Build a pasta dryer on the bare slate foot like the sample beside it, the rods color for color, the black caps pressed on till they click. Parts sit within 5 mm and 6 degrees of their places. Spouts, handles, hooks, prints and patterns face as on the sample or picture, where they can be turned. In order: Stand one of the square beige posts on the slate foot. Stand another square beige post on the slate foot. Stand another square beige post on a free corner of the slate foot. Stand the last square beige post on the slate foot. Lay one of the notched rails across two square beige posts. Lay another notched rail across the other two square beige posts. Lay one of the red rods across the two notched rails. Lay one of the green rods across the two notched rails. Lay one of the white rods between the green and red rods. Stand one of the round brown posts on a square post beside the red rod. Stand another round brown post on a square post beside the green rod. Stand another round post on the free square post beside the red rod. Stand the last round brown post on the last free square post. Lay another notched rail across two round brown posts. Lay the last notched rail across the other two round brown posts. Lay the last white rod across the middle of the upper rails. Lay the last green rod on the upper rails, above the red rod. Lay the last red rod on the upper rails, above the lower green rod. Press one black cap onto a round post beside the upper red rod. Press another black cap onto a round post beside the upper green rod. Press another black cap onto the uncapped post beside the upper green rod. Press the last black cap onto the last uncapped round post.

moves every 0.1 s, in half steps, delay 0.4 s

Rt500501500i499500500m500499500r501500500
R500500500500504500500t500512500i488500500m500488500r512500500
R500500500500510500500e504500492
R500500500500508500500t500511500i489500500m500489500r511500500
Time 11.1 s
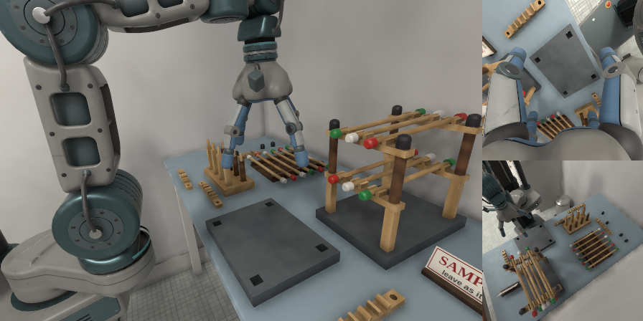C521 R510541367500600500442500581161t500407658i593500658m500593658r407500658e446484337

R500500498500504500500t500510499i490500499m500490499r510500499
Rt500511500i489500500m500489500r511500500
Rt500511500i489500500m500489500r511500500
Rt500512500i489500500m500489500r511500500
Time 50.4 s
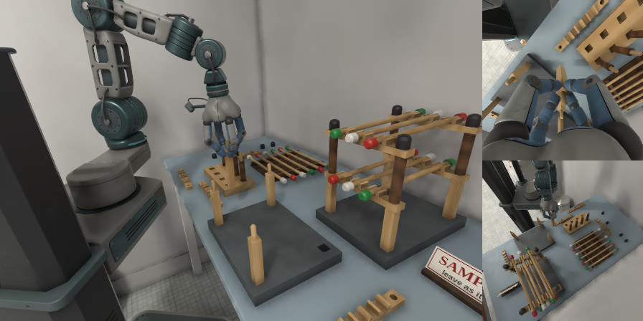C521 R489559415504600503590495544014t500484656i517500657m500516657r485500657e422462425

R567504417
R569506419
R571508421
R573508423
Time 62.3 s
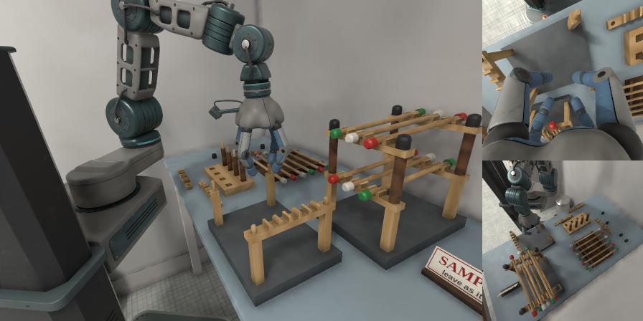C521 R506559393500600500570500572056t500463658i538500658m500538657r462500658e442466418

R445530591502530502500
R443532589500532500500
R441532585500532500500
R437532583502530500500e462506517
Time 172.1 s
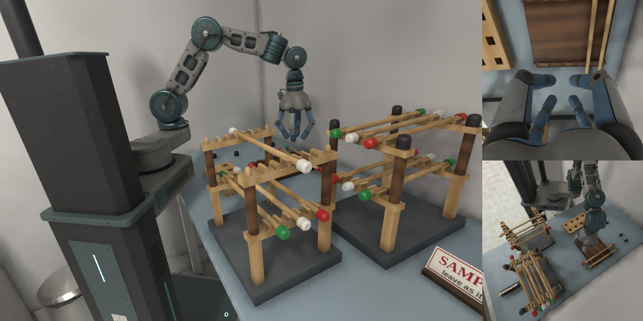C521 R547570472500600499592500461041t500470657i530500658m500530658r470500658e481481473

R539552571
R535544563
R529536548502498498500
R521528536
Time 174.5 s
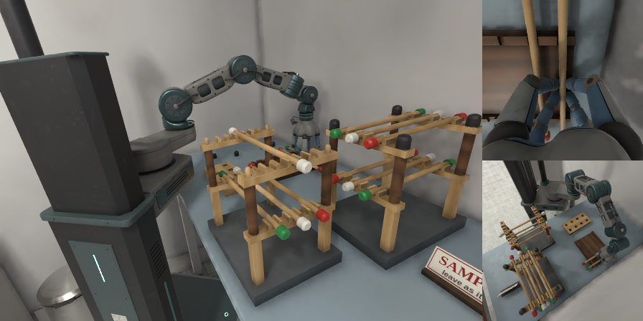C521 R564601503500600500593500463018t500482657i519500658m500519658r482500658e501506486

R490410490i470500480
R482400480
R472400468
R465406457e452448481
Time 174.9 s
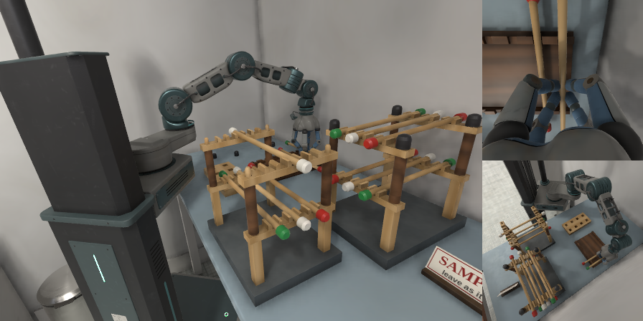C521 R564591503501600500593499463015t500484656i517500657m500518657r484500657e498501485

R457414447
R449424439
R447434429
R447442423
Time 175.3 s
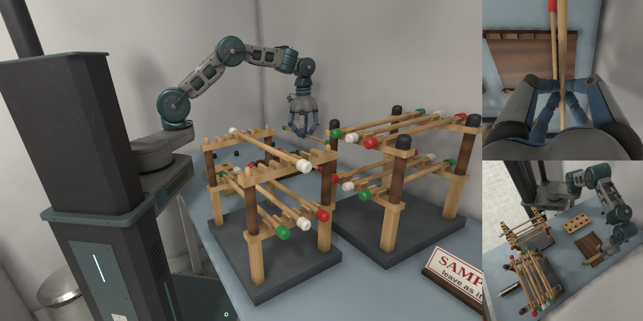C521 R559570496501600500593499463015t500484656i517500657m500518657r484500657e489488481

R445448419498498502500
R445452415
R447456411
R451460407
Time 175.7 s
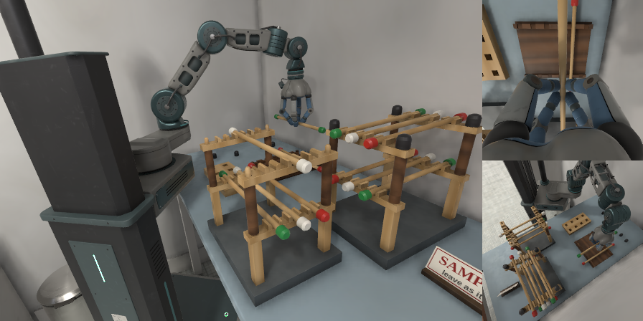C521 R548555482501600501593499463015t500484656i517500657m500518657r484500657e476477475

R453464405500500502500
R457466403
R461468401
R464470399
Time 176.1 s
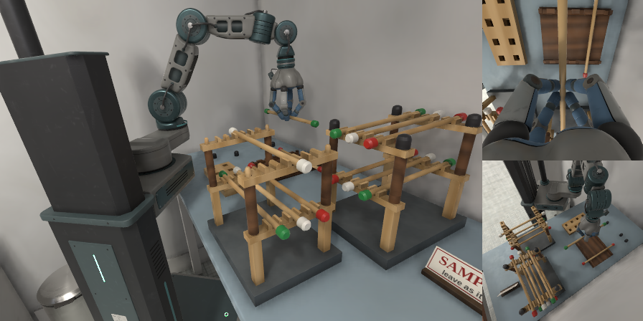C521 R536545463501600500593499464015t500484656i517500657m500517657r484500657e464469469

R466470397498498502500
R470472396t500518489m499469479
R474476396
R478478394
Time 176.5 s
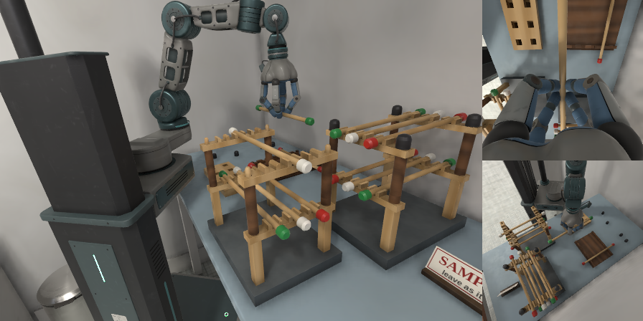C521 R527538442501600501593499465015t500484656i517500657m500517657r484500657e458466464

R482480394
R484484394
R488490392
R492494394500498500500e535516443
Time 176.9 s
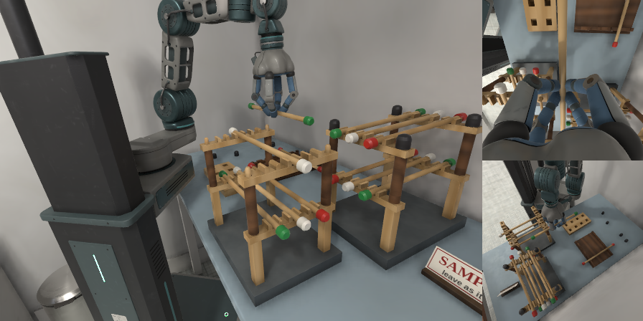C521 R521533419500600500594500465015t500483656i517500657m500517657r484500657e460465457

R495502402e535518441
R495510414e531518444
R499520436
R501526460
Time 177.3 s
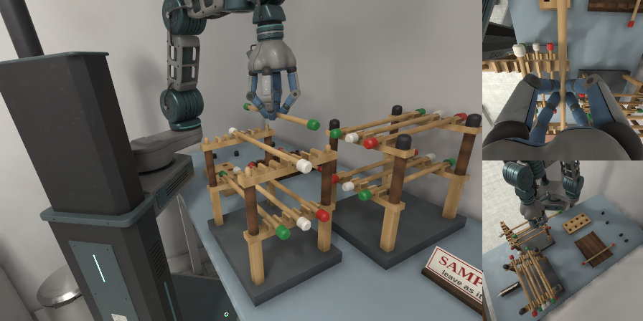C521 R518530396500600500594500466015t500483656i517500657m500517657r484500657e466467446

R502522482
R500514494
R500506500
hold
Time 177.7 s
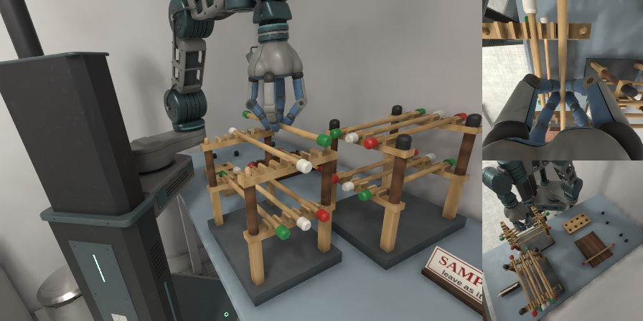C521 R518534381500600500594500466015t500483656i517500657m500517657r484500657e471470437

hold
R500500500
hold
R498506500
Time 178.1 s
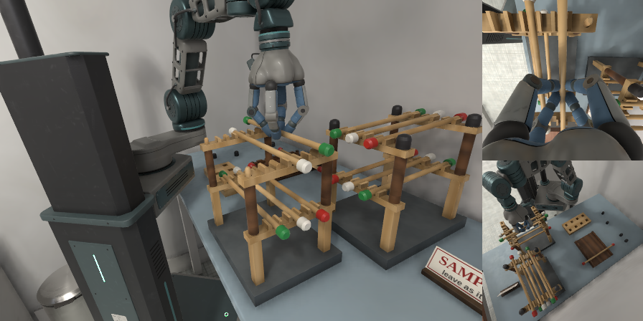C521 R518536381500600500594500466015t500483656i517500657m500517657r484500657e472471436

R498512500
R498516500500502500500
R500518500t500518490m499469479
R500516500m499469479
R500512500m499469479
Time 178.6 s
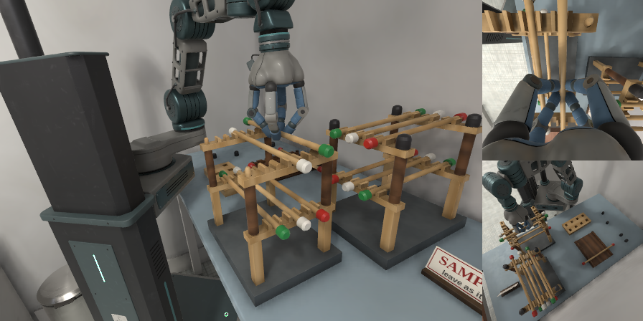C521 R517537381500600500594500466015t500483656i517500657m500517657r484500657e472471436

R500506500m499469479
Rm499469479
Rm499469479
Rm499469479
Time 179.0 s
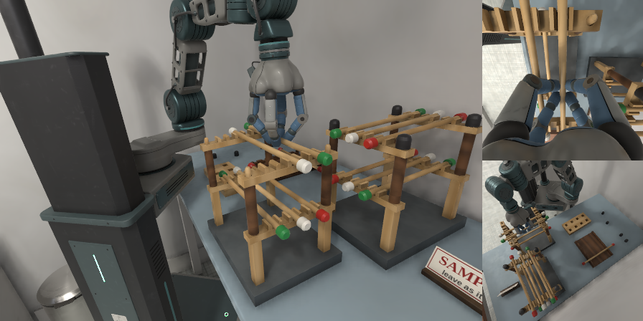C521 R517541380500600500594500465015t500483656i517500657m500517657r484500657e472471436

Rt500513493i476500486m499476485r525500484
R500502500t500505498i492500496m500491496r509500496
R500504500t500499500i501500500m500501500r499500500
R500502500t500497500i503500500m500503500r497500500
R500500500t500495500i505500500m500505500r495500500
R500490500t500489501i510500500m500510500r488500500
R500476500t500488501i511500500m500511500r487500500
R500462502t500493501i507500500m500507500r492500500
R504456508t500498500r497500500
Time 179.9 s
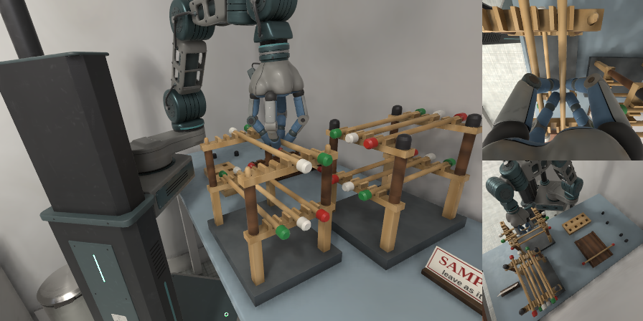C521 R517541380500600500594500465022t500480656i521500657m500521657r480500657e472471436

R520464524t500501500r501500500
R533482543m500499500
R547504565
R555520579
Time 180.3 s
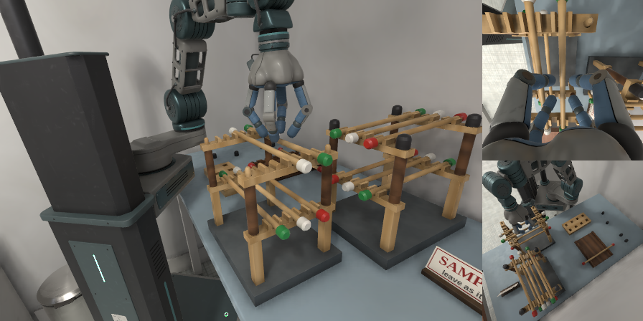C521 R518534381500600500594500465042t500470657i530500657m500530657r469500658e471470437

R557534587
R555542587
R551546587
R547550587
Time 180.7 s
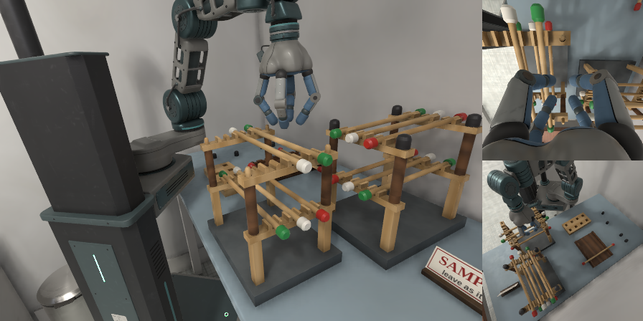C521 R527533394500600500594500465040t500470657i530500657m500529657r470500657e473470442

R543554589500502500500
R539554589
R537554589
R533556588e516526532
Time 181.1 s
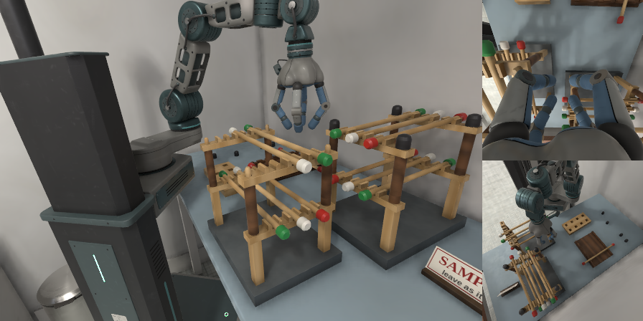C521 R539543413500600500594500465040t500470657i530500657m500529657r471500657e476472449

R529558590e513526534
R527558592
R525556590
R521556590
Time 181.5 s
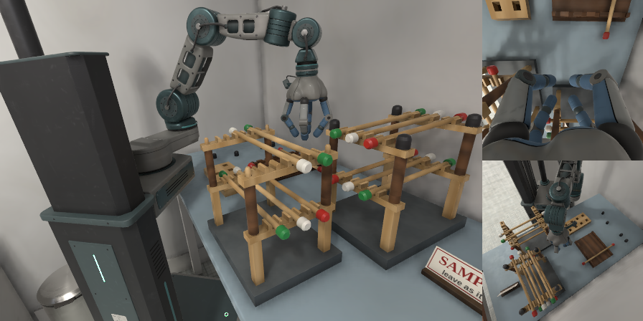C521 R547556432499600500593501464040t500470657i530500657m500529657r471500657e480476455

R517556592
R515556594
R513556596
R509554596502502498500
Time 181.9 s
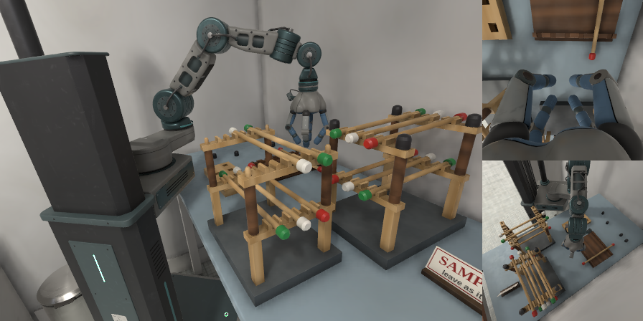C521 R552568452499600500593500464040t500470657i530500657m500529657r471500657e484481463

R507552596
R503550596
R501544590500500500500
R499538580
